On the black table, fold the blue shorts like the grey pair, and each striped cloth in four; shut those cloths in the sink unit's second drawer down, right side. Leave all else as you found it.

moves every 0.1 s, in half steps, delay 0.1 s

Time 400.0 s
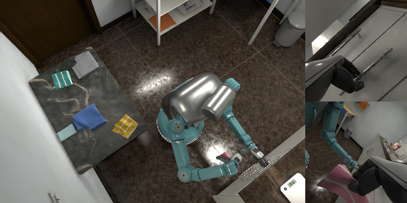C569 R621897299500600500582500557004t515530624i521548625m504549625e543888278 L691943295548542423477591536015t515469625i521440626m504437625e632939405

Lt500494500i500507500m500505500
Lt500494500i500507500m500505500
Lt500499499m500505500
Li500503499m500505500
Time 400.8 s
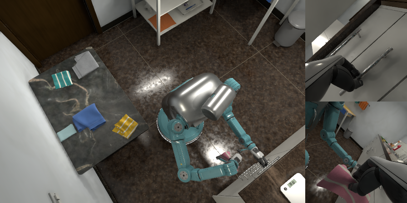C569 R621897299500600500582500557004t515530624i521548625m504549625e543888278 L691943295548542423477591536000t515463624i522447626m504449625e632939405

Lm501508495
Li498527486
Lt505466482
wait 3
L495496506
L492496509
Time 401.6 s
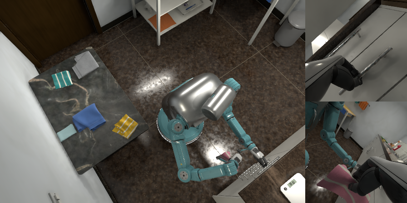C569 R621897299500600500582500557004t515530624i521548625m504549625e543888278 L691943295548543423477590536000t515460624i521448626m505450623e632939405

L491496512
L488496514
L485496519
L481496525
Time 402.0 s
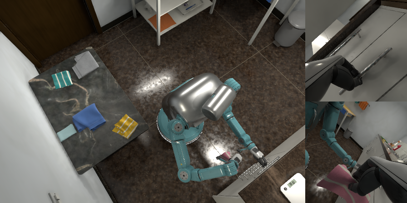C569 R621898299500600500582500557004t515530624i521548625m504549625e543888278 L690943296548543423477591536000t515460624i521447626m505449623e631939406

L479496529
L476496531
L476496531
L475496532
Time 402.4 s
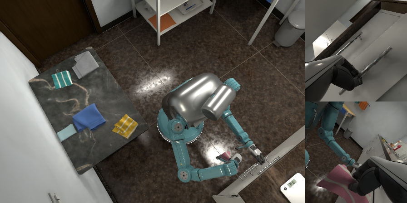C569 R621897299500600500582500557004t515530624i521548625m504549625e543888278 L687943301548543423477590536000t515460624i521448626m505450623e627940411

L471496538
L469496542
L468496540
L470496539
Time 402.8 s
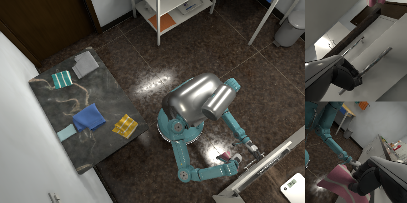C569 R621897299500600500582500557004t515530624i521548625m504549625e543888278 L682943308548543423477590536000t515460624i521448626m505450623e622941418

L470496539
L470496539
L468498540
L468498540
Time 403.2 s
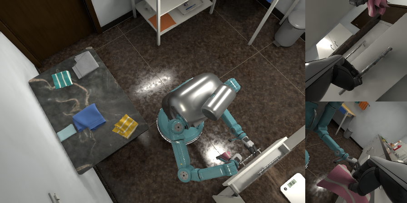C569 R621897299500600500582500557004t515530624i521548625m504549625e543888278 L676943316548543423477590536000t515460624i521448626m505450623e617940426

L468498540
L470498539
L468498537
L467498539
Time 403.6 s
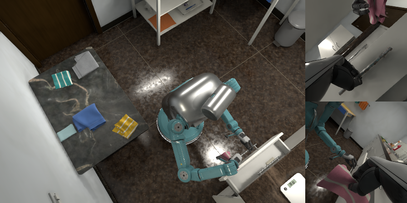C569 R621897299500600500582500557004t515530624i521548625m504549625e543888278 L670943324548542423477591536000t515460623i521448626m505450623e612938435

L467498539
L467498539
L467498539
L467498539
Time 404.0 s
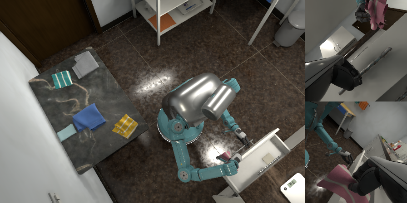C569 R621897299500600500582500557004t515530624i521548625m504549625e543888278 L664943333548542423477591536000t515460623i521448626m505450623e607934443

L467498539
L467498539
L467498539
L467498539
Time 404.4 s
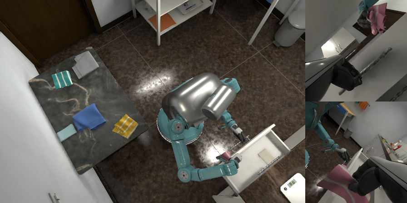C569 R621897299500600500582500557004t515530624i521548625m504549625e543888278 L659943341548542423477591536000t515460623i521448626m505450623e604930451

L465498537
L467498536
L469498532
L474498525
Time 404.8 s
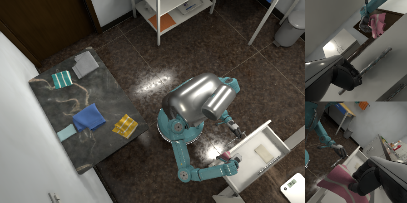C569 R621897299500600500582500557004t515530624i521548625m504549625e543888278 L653943349548542423477591536000t514460623i521448626m505450623e600924458

L478498520
L481498518
L481498515
L484498512
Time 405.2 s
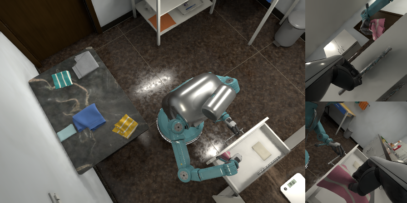C569 R621897299500600500582500557004t515530624i521548625m504549625e543888278 L650943354548542423477591536000t514460623i521448626m505450623e599920463

L485498509
L488498507
hold
hold
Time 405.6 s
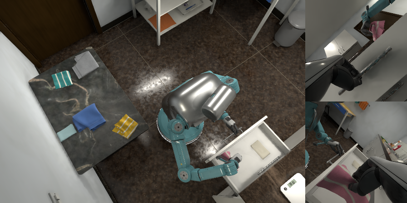C569 R621897299500600500582500557004t515530624i521548625m504549625e543888278 L648943356548542423477591536000t514460623i521448626m505450623e598919465

hold
L491498502
L488498504
L486498508
L486498508
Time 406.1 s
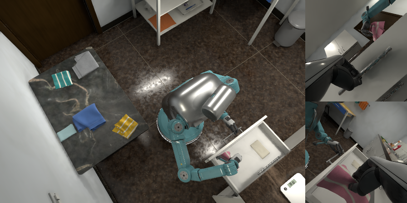C569 R621897299500600500582500557004t515530624i521548625m504549625e543888278 L647943357548542423477591536000t514460623i521448626m505450623e598918465

L486498508
L486498508
L485498509
L485498509
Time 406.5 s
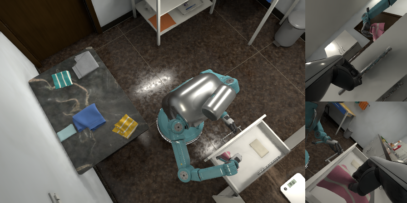C569 R621897299500600500582500557004t515530624i521548625m504549625e543888278 L646943359548542423477591536000t514460623i521448626m505450623e598916466

L486498508
L486498508
L486498508
L485498509
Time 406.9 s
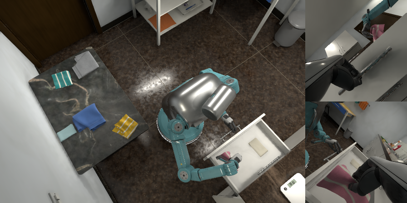C569 R621897299500600500582500557004t515530624i521548625m504549625e543888278 L645943361548542423477591536000t514460623i521448626m505450623e597915468

L486498508
L486498508
L486498508
L486498511
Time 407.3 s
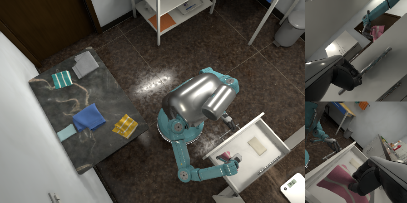C569 R621897299500600500582500557004t515530624i521548625m504549625e543888278 L643943363548542423477591536000t514460623i521448626m505450623e597913469

L486498511e513492513
L486498508
L486498508
L486498508e509492511
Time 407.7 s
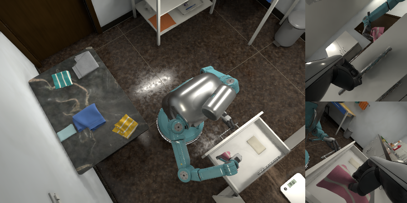C569 R621897299500600500582500557004t515530624i521548625m504549625e543888278 L642943365548542423477591535000t514460623i521448626m505450623e598912472

L487498510e517494512
L487500510e513492513
L486500511
L486498511
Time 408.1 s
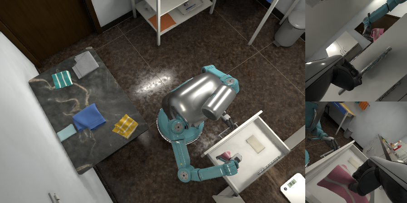C569 R621897299500600500582500557004t515530624i521548625m504549625e543888278 L640944367548542423477591535000t514460623i521448626m505450623e601910474

L486498508
L486498508
L487500510
L486500511
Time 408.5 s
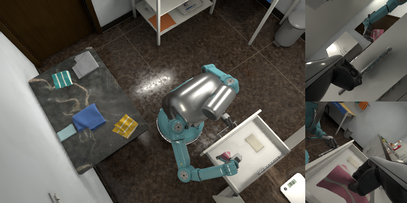C569 R621897299500600500582500557004t515530624i521548625m504549625e543888278 L639944369548542423477591535000t514460623i521448626m505450623e601909475

L488498507
hold
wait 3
L500500500500500500500
hold
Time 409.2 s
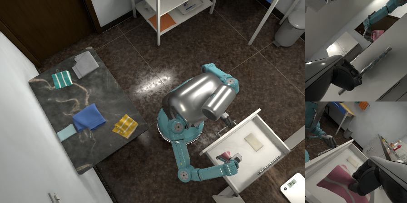C569 R621897299500600500582500557004t515530624i521548625m504549625e543888278 L638944371548542423477591535000t514460623i521448626m505450623e600907476

hold
hold
L500500500500500500500
hold
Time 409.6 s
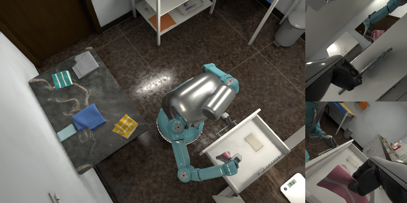C569 R621897299500600500582500557004t515530624i521548625m504549625e543888278 L638944371548542423476591535000t515460623i521448626m505450623e601907476

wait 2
Lt503476489i498519491m500504498
Lt501493497i500506498m500501499
Lt500501500i500499500m500499500
Lt500501500i499499500m500498500
Lt500501500i499498500m500498500
Lt500502500i499498500m500497500
Lt500506500i500490500m500493501
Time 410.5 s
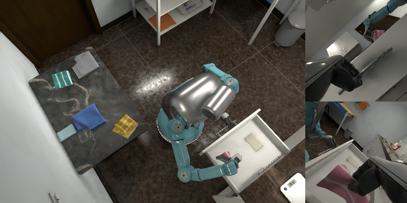C569 R621897299500600500582500557004t515530624i521548625m504549625e543888278 L638944370548542423477591535000t515462624i521446626m505448623e601908476

Lt500513500i500486499m500486501
Lt500516501i500483499m499484502
Lt500512500i500489499m499487501
Lt501506501m499492501
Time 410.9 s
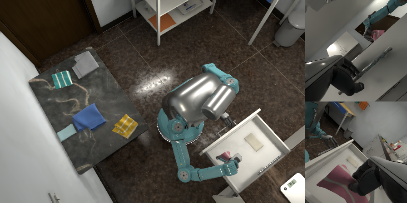C569 R621897299500600500582500557004t515530624i521548625m504549625e543888278 L638944371548542423477591535028t515475624i521431625m505433625e601908476

hold
hold
hold
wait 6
L482490516500502497500
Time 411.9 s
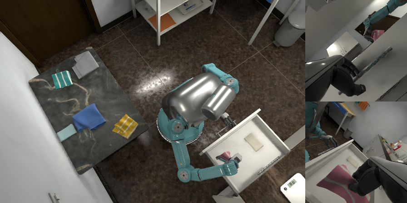C569 R621897299500600500582500557004t515530624i521548625m504549625e543888278 L638944371548542423477591535036t515479625i521428625m504428625e601907476

L467482533
L471478538
L484480535502500499500
L499482534503504500500
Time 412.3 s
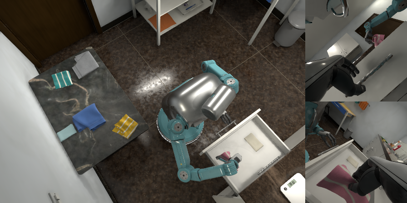C569 R621897299500600500582500557004t515530624i521548625m504549625e543888278 L633940377548542423478591536036t515479625i521428625m504428625e600901480

L513480536504508502500
L531480539504508502500
L543482542504508502500
L556480543504508502500
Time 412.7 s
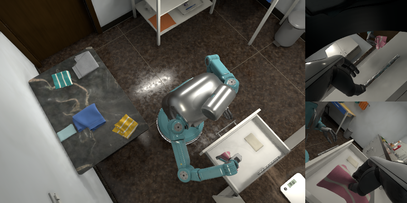C569 R621897299500600500582500557004t515530624i521548625m504549625e543888278 L637936385543545422479589540036t515479625i521428625m504428625e606892486

L566478542506510501500
L572474540507510502500
L573470535507510502500
L565464525507512502500e519452508
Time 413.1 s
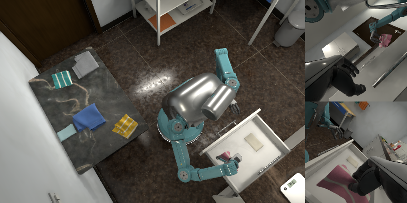C569 R621897299500600500582500557004t515530624i521548625m504549625e543888278 L651931394535549421481587546036t515479625i521428625m504428625e620880492

L560460519507512502500e457474500
L562458520508512501500e442490497
L572448525510516503500e468494497
L577440524511520504500e501492502
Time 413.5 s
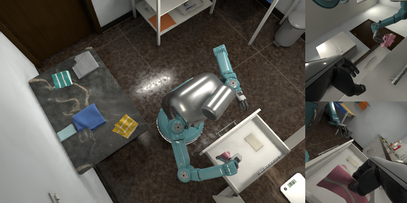C569 R620897299500600500582500557004t515530624i521548625m504549625e543888278 L664922398526555420485584553036t515479625i521428625m504428625e617873493

L568444518511520504500e524492504
L552454505510522503500e542500502
L542468480508526501500e566514500
L536476452506530501500e588528495
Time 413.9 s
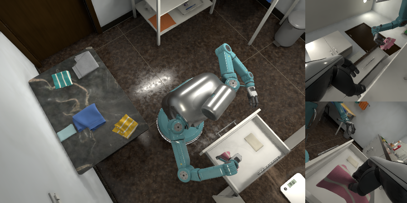C569 R621897299500600500582500557004t515530624i521548625m504549625e543888278 L677911401511562422494578562036t515479625i521428625m504428625e622871494

L535482425506530501500e610542482
L536484406506530501500e627546467
L533486396504530499500e637536451
L530490395504528499500
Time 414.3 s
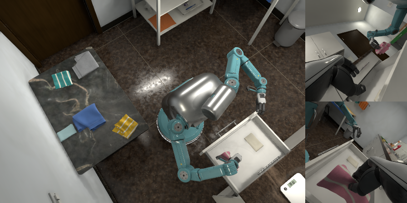C569 R621898299500600500582500557004t515530624i521548625m504549625e543888278 L684908384492566425508575565036t515479625i521428625m504428625e646879490

L523494406503526500500
L515500415503524500500
L508502423502520499500
L502502425500518500500
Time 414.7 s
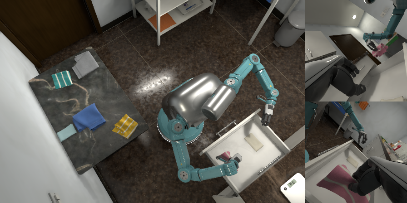C569 R621897299500600499582500557004t515530624i521548625m504549625e543888278 L688907364478568430522574564036t515479625i521428625m504428625e673878475

L496504430500518500500
L493504432500516500500
L488506436500516500500
L486506440500516500500
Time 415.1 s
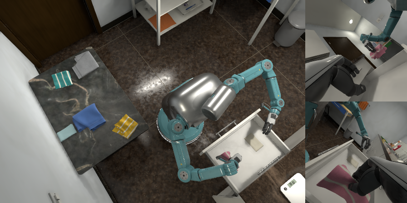C569 R621897299500600499582500557004t515530624i521548625m504549625e543888278 L686907348468567433530574561036t515479625i521428625m504428625e689869459

L484508441500514500500
L483506442500512500500
L481506446500512500500
L481508449500512500500
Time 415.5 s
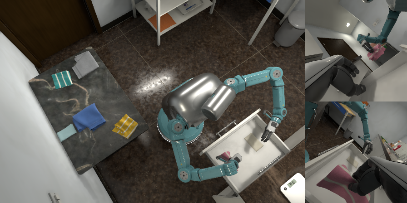C569 R621897299500600500582500557004t515530624i521548625m504549625e543888278 L683909336461568437536574557036t515479625i521428625m504428625e698859439

L481510449500512500500
L482508458500510500500
L490504477
hold
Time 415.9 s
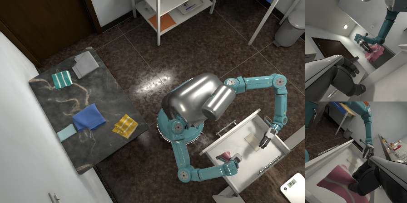C569 R621897299500600500582500557004t515530624i521548625m504549625e543888278 L678911326456568441541574554036t515479625i521428625m504428625e700858424

L500498500
L500500500
hold
hold
R506508498497498500500 L501500502
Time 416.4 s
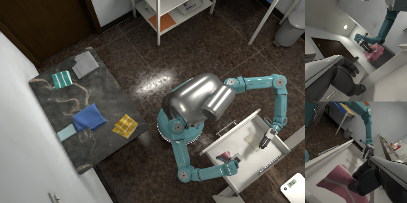C569 R621897299500600500582500557004t515530624i521548625m504549625e543888278 L678911326456568440540574554036t515479625i521428625m504428625e700858424

R511516494493498498500 L503502500
R514520495493500498500 L504502502
R514522495490500497500 L504502502502500499500
R515524493490498497500 L504502502
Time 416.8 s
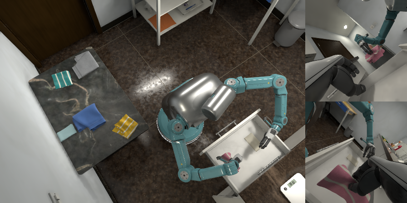C569 R623901298501600495582502557004t515530624i521548625m504549625e544889278 L679911326456568441540574554036t515479625i521428625m504428625e700858424

R517524492489498496500 L504502502
R518526491489498496500 L504502502
R520526490488498497500 L506502501502498499500
R521528488486498495500 L506504501
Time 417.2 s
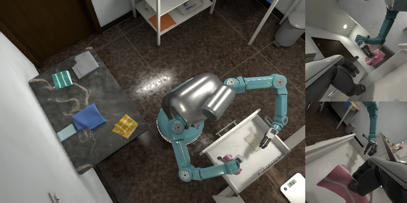C569 R627906296504599487581504558004t515530624i521548625m504549625e545891279 L680911327457568441541573555036t515479625i521428625m504428625e700858424

R521532488486500495500 L505502504
R522534486485498497500 L507504502502500499500
R523534484485498497500 L507504502502498499500
R526536482484498499500 L507504502
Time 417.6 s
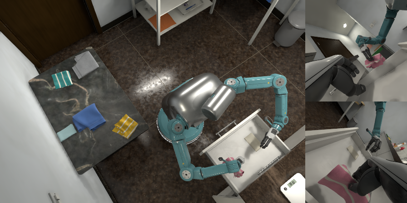C569 R632913292506597477581509559004t515530624i521548625m504549625e546893280 L681912327458569441541572556036t515479625i521428625m504428625e700858424

R528538478484498499500 L508504504502498499500
R527538476484498499500 L508506504
R527538479486498501500 L508504504502498499500
R529536488484498502500 L509504505
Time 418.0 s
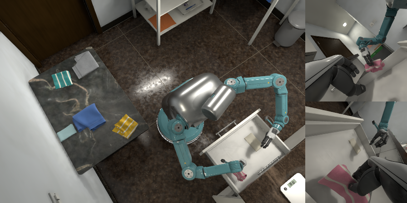C569 R637921287507594466580515558004t515530624i521548625m504549625e549894282 L683913328459570441541571557036t515479625i521428625m504428625e700858424

R530534497485498504500 L511504504502498499500
R532528505489500506500 L511506504503498498500
R535524513491500507500 L511506504
R536522520492500509500 L511506504503498500500
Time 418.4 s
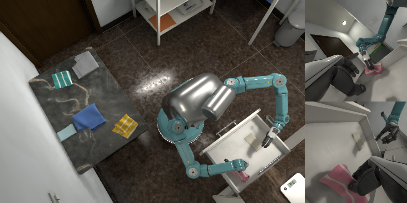C569 R644928286503590457579524557004t515530624i521548625m504549625e556895284 L685914329461572442541570559036t515479625i521428625m504428625e700858425

R534520521493500508500 L511508504503498500500
R533516520496500505500 L511506504502498499500
R531514517 L511506504502498499500
R528512516498500501500 L510504503502498499500
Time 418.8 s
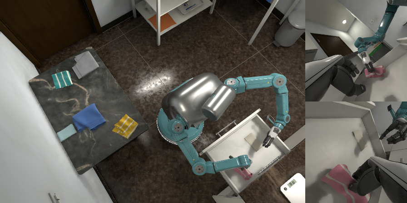C569 R652932290499589454577530556004t515530624i521548625m504549625e565894289 L688916330462573443540569560036t515479625i521428625m504428625e700858425

R525510516 L507504502502498499500
R524508517 L507504502
R521508517 L508504504502500499500
R519506515 L505504504502500499500
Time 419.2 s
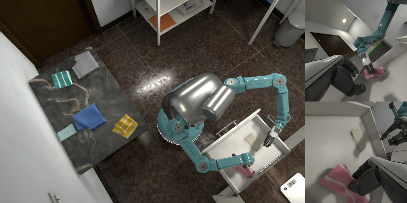C569 R657934294498588453577531556004t515530624i521548625m504549625e571894293 L690917330463573443540568562036t515479625i521428625m504428625e700858425

R518506514 L504502502502498499500
R512502509 L504502502
hold
hold
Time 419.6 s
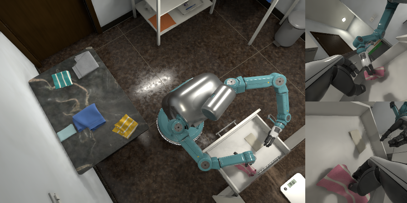C569 R660935296498588453577531556004t515530624i521548625m504549625e574894296 L691917331464574443540567563036t515479625i521428625m504428625e700858426

R500500500
hold
hold
R501500502
